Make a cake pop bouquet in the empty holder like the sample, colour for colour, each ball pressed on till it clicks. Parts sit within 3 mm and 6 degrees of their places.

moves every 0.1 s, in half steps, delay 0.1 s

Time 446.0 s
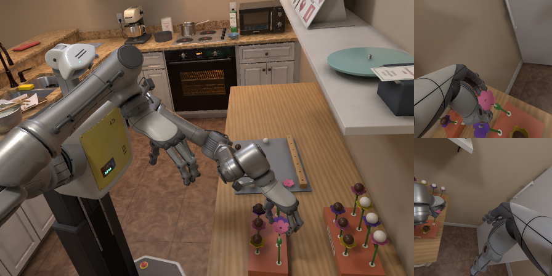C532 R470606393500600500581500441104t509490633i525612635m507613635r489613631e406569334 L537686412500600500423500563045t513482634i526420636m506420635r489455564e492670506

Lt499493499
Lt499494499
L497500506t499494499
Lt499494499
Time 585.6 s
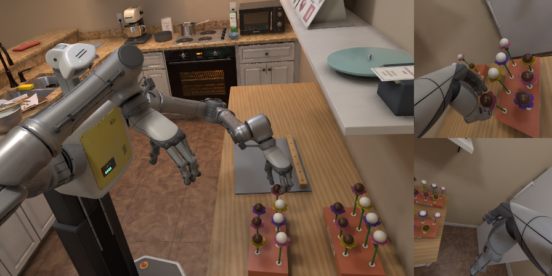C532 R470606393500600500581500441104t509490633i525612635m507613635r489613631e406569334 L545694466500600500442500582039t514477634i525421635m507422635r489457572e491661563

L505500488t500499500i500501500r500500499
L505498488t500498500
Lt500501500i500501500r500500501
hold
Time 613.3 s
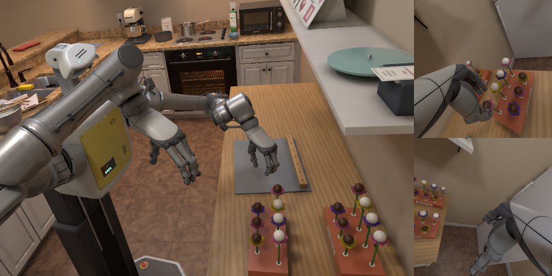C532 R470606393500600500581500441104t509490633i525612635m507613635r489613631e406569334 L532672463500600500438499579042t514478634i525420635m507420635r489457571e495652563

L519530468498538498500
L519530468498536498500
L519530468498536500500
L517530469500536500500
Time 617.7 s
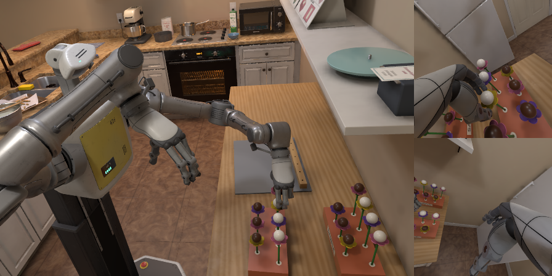C532 R470606393500600500581500441104t509490633i525612635m507613635r489613631e406569334 L544694448500600500498500600042t514478634i525420635m507420635r489457571e499655547

L498484498500492500500
L496480502500486500500
L494478503500482500500
L494476503500476500500
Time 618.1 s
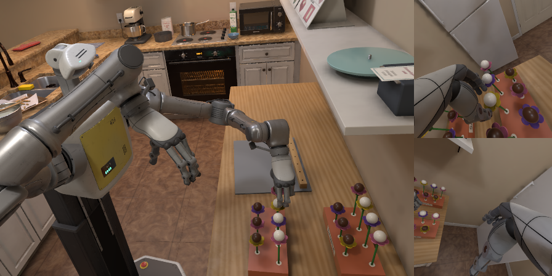C532 R470606393500600500581500441104t509490633i525612635m507613635r489613631e406569334 L543690448500600500488500599042t514478634i525420635m507420635r489457571e499654548

L492476503500472500500
L490474505500470500500
L490474505500470500500
L488474505500468498500
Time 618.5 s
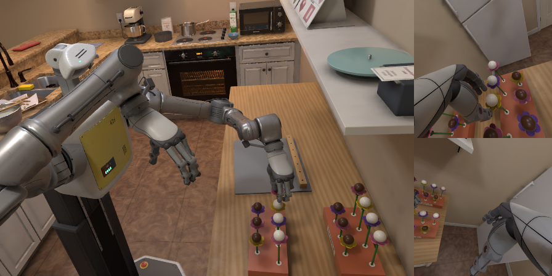C532 R470606393500600500581500441104t509490633i525612635m507613635r489613631e406569334 L542685449500600500467500594042t514478634i525420635m507420635r489457571e498655550

L485474507500466500500e499498506
L485472507500464500500
L483472509500464500500
L481474508500462500500
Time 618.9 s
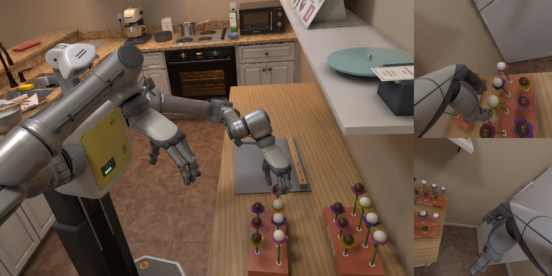C532 R470606393500600500581500441104t509490633i525612635m507613635r489613631e406569334 L539680450500600500446500584042t514478634i525420635m507420635r489457571e498655551

L481474508500462500500
L479474508500464500500
L477474508502464500500
L477474510502464500500
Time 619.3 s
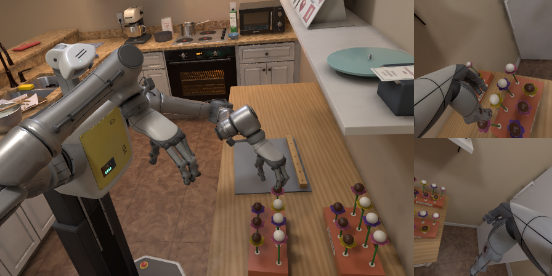C532 R470606393500600500581500441104t509490633i525612635m507613635r489613631e406569334 L535674451500600499425501566042t514478634i525420635m507420635r489457571e498656550

L477474510500464500500
L477476510500466500500
L477476510502468500500
L479478510502470500500
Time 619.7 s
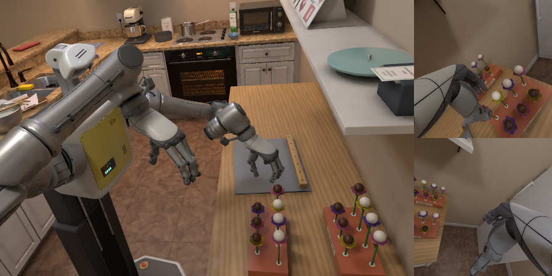C532 R470606393500600500581500441104t509490633i525612635m507613635r489613631e406569334 L530669454500600499409501541042t514478634i525420635m507420635r489457571e499656545

L479480510502472500500e512480483
L479482508502474500500e517462493
L481482508502478500500e516458495
L483484509500482500500e512466497
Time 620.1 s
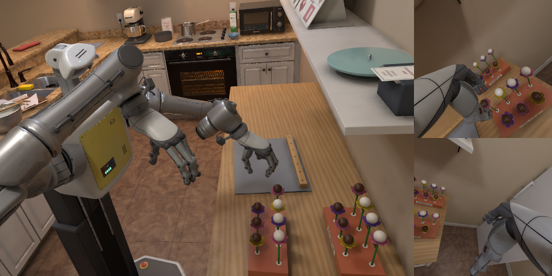C532 R470606393500600500581500441104t509490633i525612635m507613635r489613631e406569334 L526665455501600500402501522042t514478634i525420635m507420635r489457571e502650543

L485488507500488502500e508476499
L490492505e504486498
hold
L498498502500500500500
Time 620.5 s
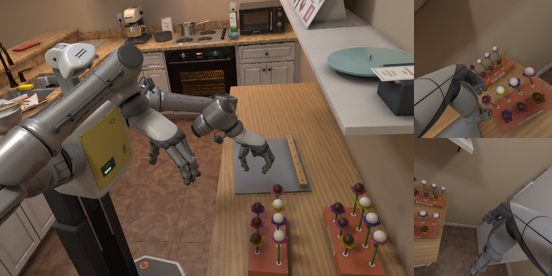C532 R470606393500600500581500441104t509490633i525612635m507613635r489613631e406568334 L525663456500600500401500517042t514478634i525420635m507420635r489457571e503646543

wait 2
L502502500500508500500e501492508
L504506498500516500500e502480522
L508508497500520500500e502474526
L508510497500522500500e498486522
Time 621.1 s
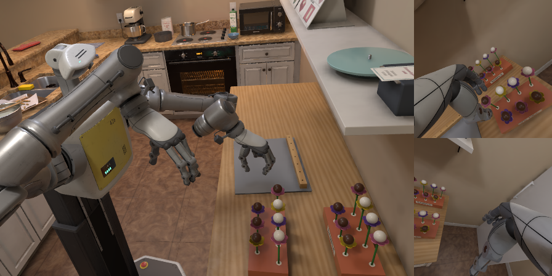C532 R470606393500600500581500441104t509490633i525612635m507613635r489613631e406569334 L525665456500600500403500524042t514478634i525420635m507420635r489457571e503643547

L510512497500526500500e496496524
L510514495498528500500
L512516495498530500500
L515516493498530500500e491516513
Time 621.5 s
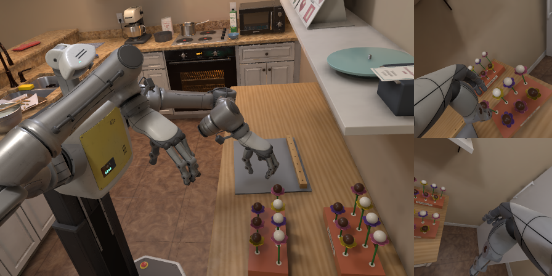C532 R470606393500600500580500441104t509490633i525612635m507613635r489613631e406569334 L528668454500600500410500543042t514478634i525420635m507420635r489457571e502643552

L515516493498532500500e489522511
L515518493500534500500e491516513
L515520493500536498500e495504514
L515522491498536500500
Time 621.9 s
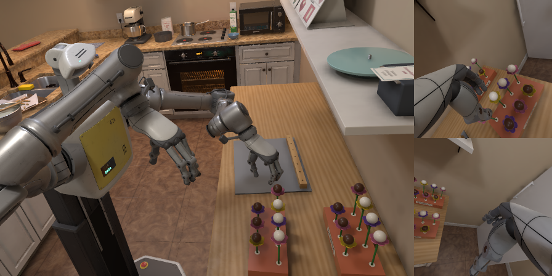C532 R470606393500600500581500441104t509490633i525612635m507613635r489613631e406569334 L532672452500600501423500564042t514478634i525420635m507420635r489457571e501645554

L517520491498534500500
L517520491498534500500
L515520491498536500500
L515520493498536500500
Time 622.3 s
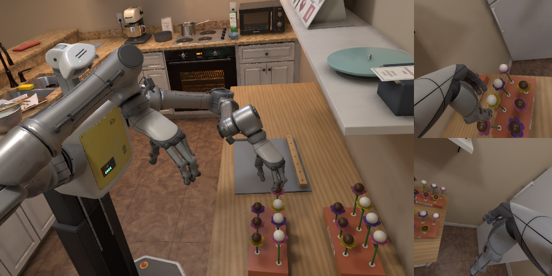C532 R470606393500600500581500441104t509490633i525612635m507613635r489613631e406569334 L536677450500600500443500582042t514478634i525420635m507420635r489457571e500645555

L513520493500534500500
L513520493500534498500
L513518493500532498500
L510518495500530500500
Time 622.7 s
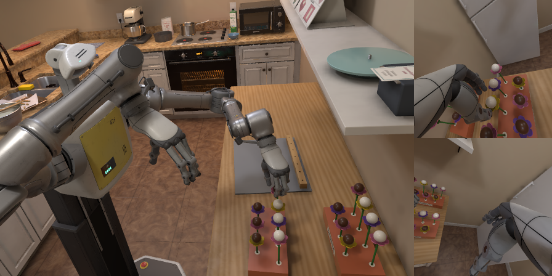C532 R470606393500600500581500441104t509490633i525612635m507613635r489613631e406569334 L539682449500600500466500594042t514478634i525420635m507420635r489457571e501644554

L510518495498528500500
L508516495498526500500
L506514497500524500500
L506514499500522500500
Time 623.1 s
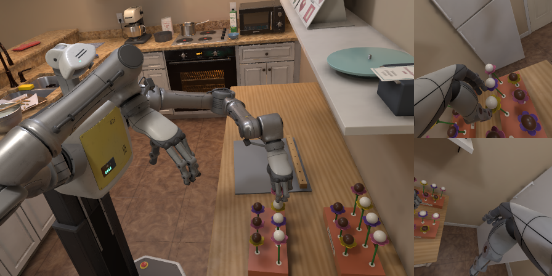C532 R470606393500600500581500441104t509490633i525612635m507613635r489613631e406569334 L542686447500600500486500599042t514478634i525420635m507420635r489457571e502644551

L504512498500518500500
L502508498500512500500
L500504500
hold
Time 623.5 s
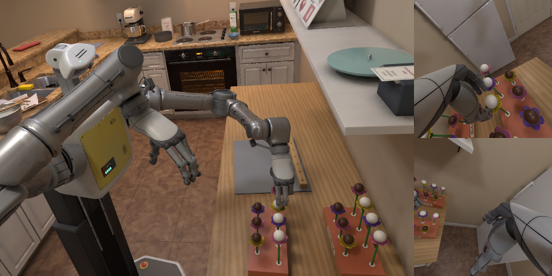C532 R470606393500600500581500441104t509490633i525612635m507613635r489613631e406569334 L543689446500600500498500600042t514478634i525420635m507420635r489457571e503644549

hold
hold
L498510502
L498520502
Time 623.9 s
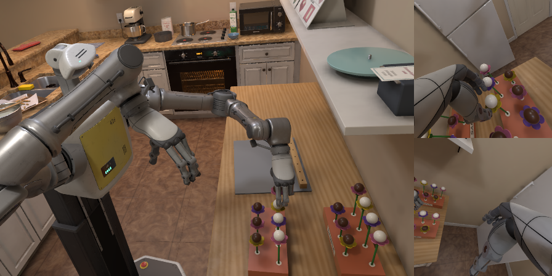C532 R470606393500600500581500441104t509490633i525612635m507613635r489613631e406569334 L543690447500600500498500600042t514478634i525420635m507420635r489457571e502645549

L498524502
L498518504
L497510510
L499502514
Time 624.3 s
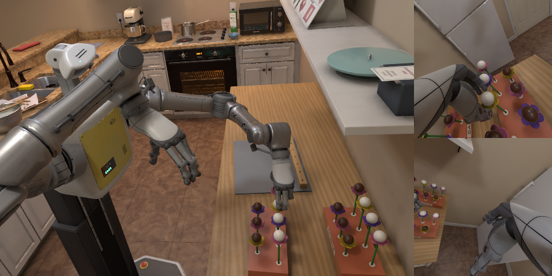C532 R470606393500600500581500441104t509490633i525612635m507613635r489613631e406569334 L543694447500600500498500600042t514478634i525420635m507420635r489457571e502647549

hold
hold
hold
hold
hold
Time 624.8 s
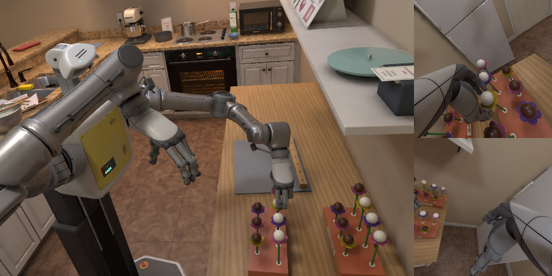C532 R470606393500600500581500441104t509490633i525612635m507613635r489613631e406569334 L543694448500600500498500600042t514478634i525420635m507420635r489457571e501647550

L498498504
hold
L498498504
hold
hold
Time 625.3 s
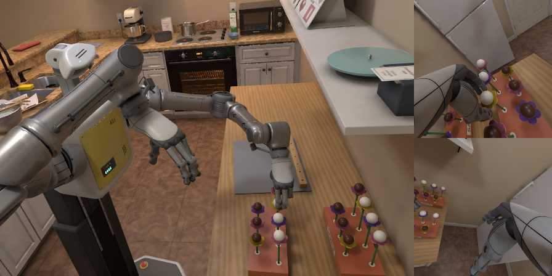C532 R470606393500600500581500441104t509490633i525612635m507613635r489613631e406569334 L543694449500600500498500600042t514478634i525420635m507420635r489457571e501647550

hold
hold
L498498502
L500498504
hold
L498498502
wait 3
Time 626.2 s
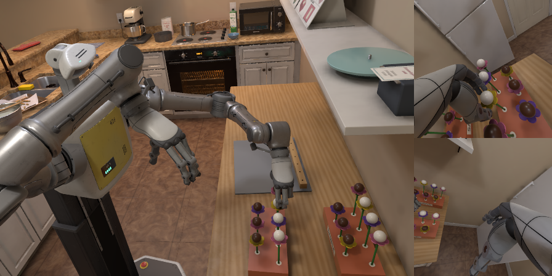C532 R470606393500600500581500441104t509490633i525612635m507613635r489613631e406569334 L543694449500600500498500600042t514478634i525420635m507420635r489457571e501647550

hold
hold
L498498500
L498498498
L498498498
L498498498
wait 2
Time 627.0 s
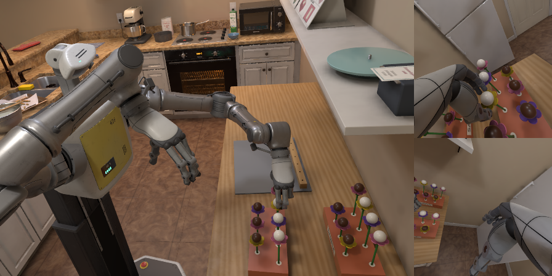C532 R470606393500600500581500441104t509490633i525612635m507613635r489613631e406569334 L543694448500600500498500600042t514478634i525420635m507420635r489457571e501647550

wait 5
L498498500
L498494498
L498488498500496500500
L498484500500492500500
L496480502500486500500
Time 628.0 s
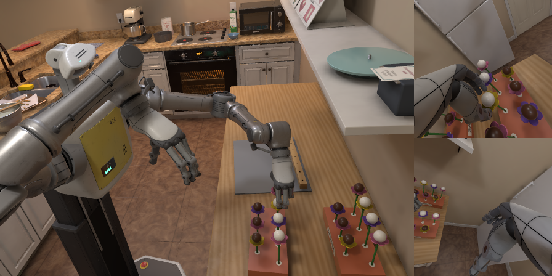C532 R470606393500600500581500441104t509490633i525612635m507613635r489613631e406569334 L543693448500600500496500600042t514478634i525420635m507420635r489457571e502646550

L496478502500482500500
L494476503500476498500
L492474503500472498500
L490474505500472500500e499492510
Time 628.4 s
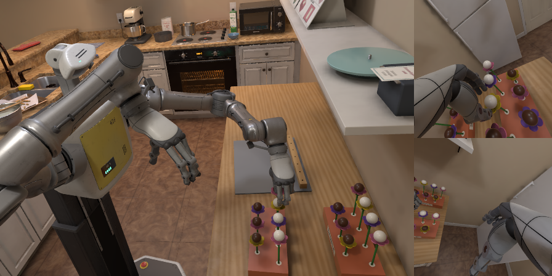C532 R470606393500600500581500441104t509490633i525612635m507613635r489613631e406569334 L543688448500600500481500598042t514478634i525420635m507420635r489457571e501645552

L490474505500470500500
L487474507500466500500
L485474507500464500500
L483474507500464500500
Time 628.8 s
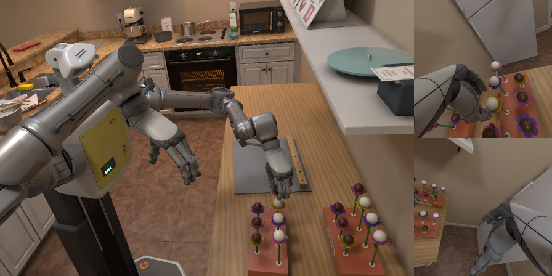C532 R470606393500600500581500441104t509490633i525612635m507613635r489613631e406569334 L541683449500600500458500591042t514478634i525420635m507420635r489457571e501645555

L483474507500464500500
L481474508500464500500
L479472508500464500500
L479472508500462500500
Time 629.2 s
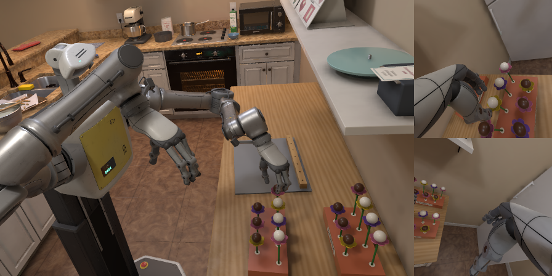C532 R470606393500600500581500441104t509490633i525612635m507613635r489613631e406569334 L538678451500600500437500578042t514478634i525420635m507420635r489457571e500645555

L479474508500462500500
L479474510500464500500
L479474510502464500500
L477476510502466500500
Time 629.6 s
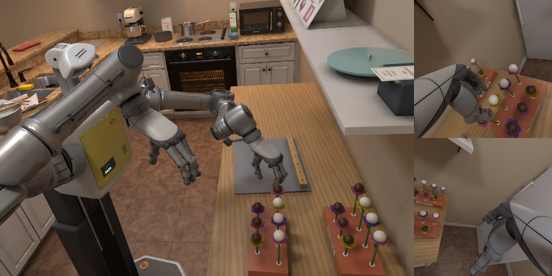C532 R470606393500600500581500441104t509490633i525612635m507613635r489613631e406569334 L533672453500600499416501555042t514478634i525420635m507420635r489457571e501645552

L477478510502468500500
L477480510500470500500
L477480508500472500500e508492477
L479482508502476502500e510486479
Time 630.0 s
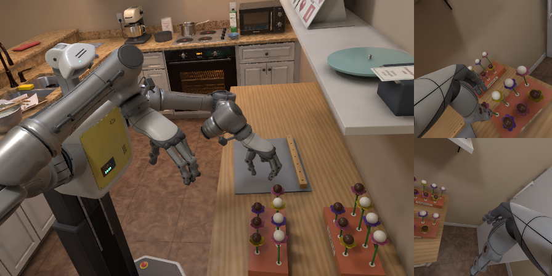C532 R470606393500600500581500441104t509490633i525612635m507613635r489613631e406569334 L529667455501600499406501533042t514478634i525420635m507420635r489457571e503645548

L481484508502478502500e511474487
L483484509502482500500e509472489
L485488507502488500500e507478493
L490492505e504484498
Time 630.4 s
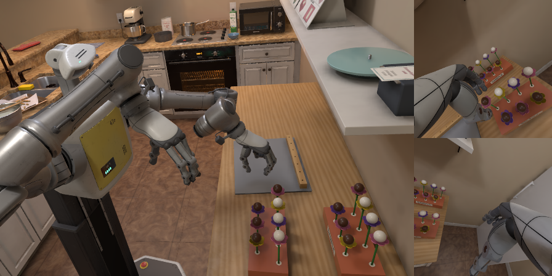C532 R470606393500600500581500441104t509490633i525612635m507613635r489613631e406568334 L525664456500600500402500518042t514478634i525420635m507420635r489457571e504640546

L496496504500498500500
hold
hold
hold
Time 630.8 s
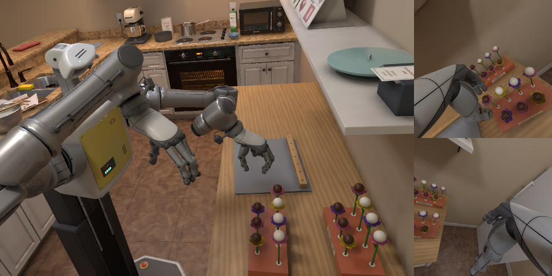C532 R470606393500600500581500441104t509490633i525612635m507613635r489613631e406569334 L525663456500600500401500516042t514478634i525420635m507420635r489457571e505639546

hold
hold
hold
hold
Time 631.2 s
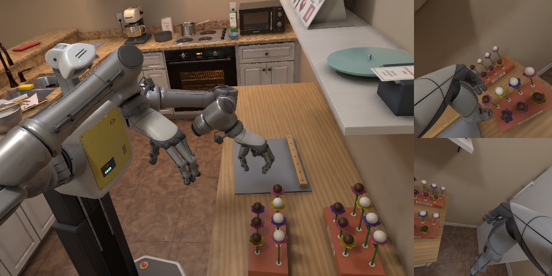C532 R470606393500600500581500441104t509490633i525612635m507613635r489613631e406569334 L525663456500600500401500516042t514478634i525420635m507420635r489457571e505639546

hold
hold
hold
hold
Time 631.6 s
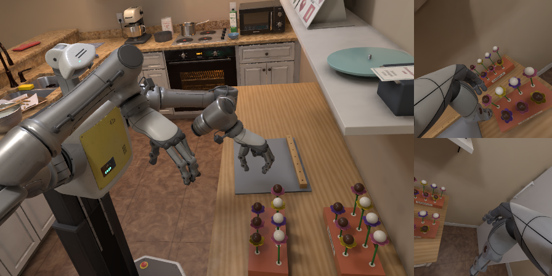C532 R470606393500600500581500441104t509490633i525612635m507613635r489613631e406569334 L525663456500600500401500516042t514478634i525420635m507420635r489457571e505639546

done
